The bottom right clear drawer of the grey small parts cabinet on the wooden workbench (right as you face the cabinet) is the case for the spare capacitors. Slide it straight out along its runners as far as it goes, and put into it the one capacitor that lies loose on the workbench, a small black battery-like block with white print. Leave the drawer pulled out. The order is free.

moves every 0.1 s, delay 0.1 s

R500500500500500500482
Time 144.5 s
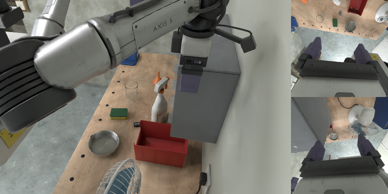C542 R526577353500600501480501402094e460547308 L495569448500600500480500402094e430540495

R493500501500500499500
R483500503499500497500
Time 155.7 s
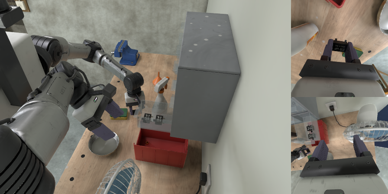C542 R479616349563577487480500402072e459557278 L487699446503599486402501482036e426647507

L502452493500491501500
L504456492499485500500e510496499
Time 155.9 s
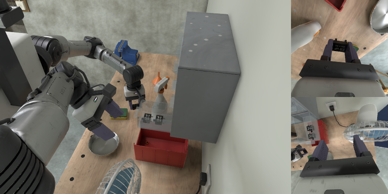C542 R479616349563577487480500402072e459557278 L488688444503599487403500477036e428642509

L505456489499482500500
L506454486500482500500
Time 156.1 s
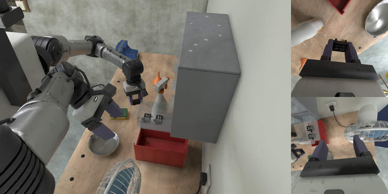C542 R479616350563577487480500402072e459557278 L488679443505599487406500466036e430641509

L508451485500482500500e528496492
L508450485500482500500e533483495
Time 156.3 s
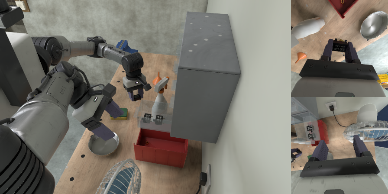C542 R479616349563577487480500402072e459557278 L490669440507599488411500454036e434641507

L508450485500482501500e536474496
L508451485500482501500e536473494
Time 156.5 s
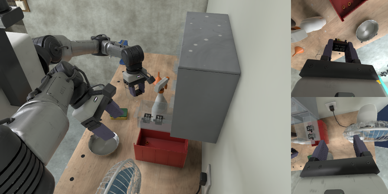C542 R479616349563577487480500402072e459557278 L491658436508599489418501443036e441638506

L508454483499482500500e536477489
L507459481499481500500e535483486
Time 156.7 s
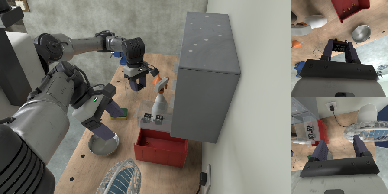C542 R479616349563576487480500402072e459557278 L493648433509599490427500432036e449633505

L507466478500482500500e536484482
L507471474500482500500e537483478
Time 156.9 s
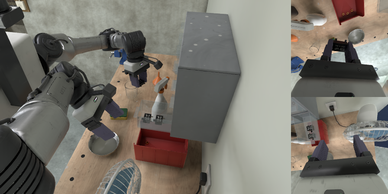C542 R479616350563577487480500402072e459557278 L494640429511599491437500423036e456629502

L508475465500483500500e541481472
L508479456499484500500e543478467
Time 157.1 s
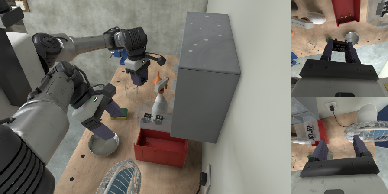C542 R479616350563576487480500402072e459557278 L496634423512599493447500415036e464625497

L508487450499485500500e542476462
L506494449500485500500e538474461
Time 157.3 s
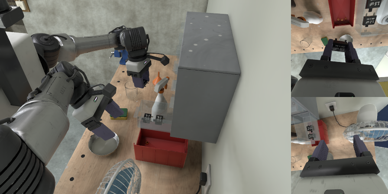C542 R479616349563576487480500402072e459557278 L497630413513599494457500410036e473621490

L506499451500486500500e532472463
L506501455499487500500e525470468
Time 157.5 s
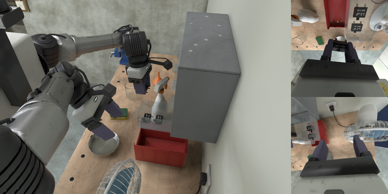C542 R479616349563577487480500402072e459557278 L498629403513599496467501406036e482616482

L504502464499490500500e518475475
L503501474499493500500e512482481
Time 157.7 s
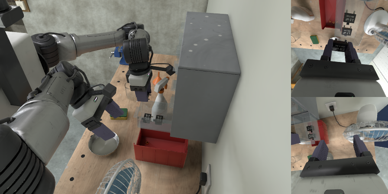C542 R479616349563577487480500402072e459557278 L500630394513599497476501403036e487609474

L502501485499496500500e507492488
Le502496497
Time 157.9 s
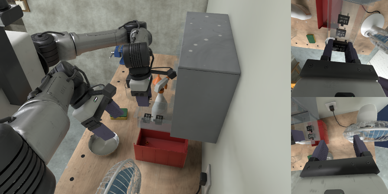C542 R479616349563577487480500402072e459556278 L500630389513599498480500402036e490605470

hold
hold
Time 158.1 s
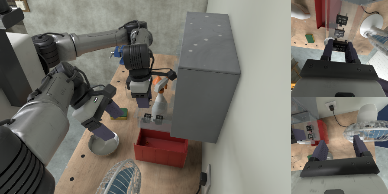C542 R479616349563577487480500402072e459557278 L500630388513599497481500402036e491605469

L500501500
hold
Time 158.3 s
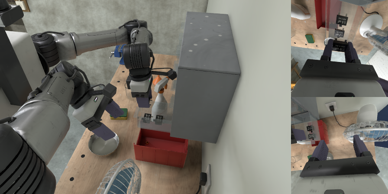C542 R479616349563577487480500402072e459557278 L500630389513599497481500402036e490604469

hold
hold
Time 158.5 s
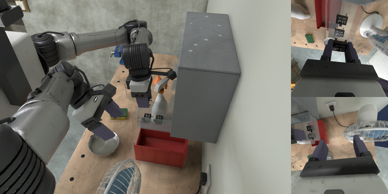C542 R479616349563577487480500402072e459557278 L500630388513599497481500402036e490604469

L499500500
hold
hold
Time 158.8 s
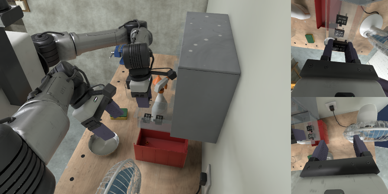C542 R479616349563577487480500402072e459557278 L500630388513599497480500402036e490604469

hold
L502508500
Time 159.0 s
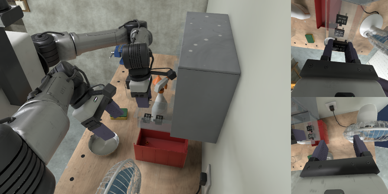C542 R479616349563577487480500402072e459557278 L500630388513599497480500402036e490604469

L504517499
L503525499
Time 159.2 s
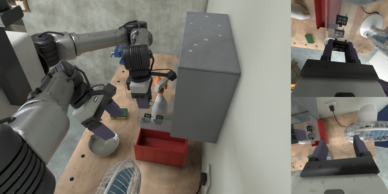C542 R479616349563577487480500402072e459557278 L500632388513599497481500402036e490605469

L503528499
L501527500
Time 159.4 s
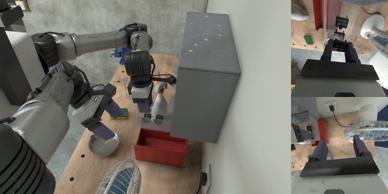C542 R479616349563577487480500402072e459557278 L501638388513599497480500402036e490607469

L501523500
L500517500
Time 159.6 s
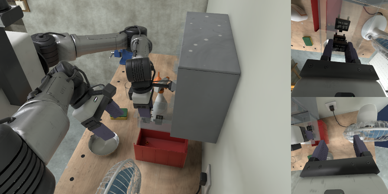C542 R479616349563577487480500402072e459557278 L501643388513599497480500402036e490611470

L500512500
hold
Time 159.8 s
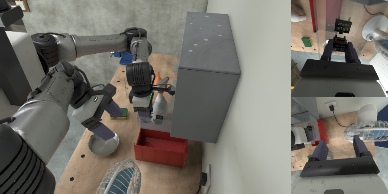C542 R479616349563577487480500402072e459557278 L501646388513599497480500402036e489613470

L500502500
hold
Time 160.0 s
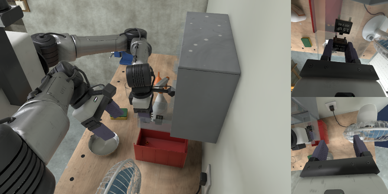C542 R479616349563577487480500402072e459557278 L501647388513599497480500402036e489614470

hold
L500500500500500500510
L500500500500500500507
hold
